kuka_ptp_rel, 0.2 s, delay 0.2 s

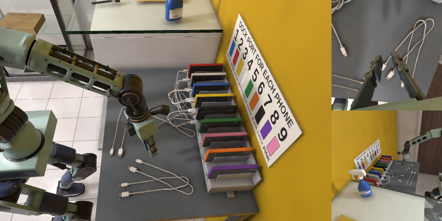R joints 21 14 15 106 -10 51 151, 514 -93 85, 17 -10 -98, 45 -88 17, 25. Torso joints 266. Base. Camera 502 -477 802, 9 61 -79, 99 -10 4

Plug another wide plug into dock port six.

PTP_REL {A1 -0.97, A2 3.46, A3 -2.20, A4 -4.35, A5 1.15, A6 6.75, A7 8.09}
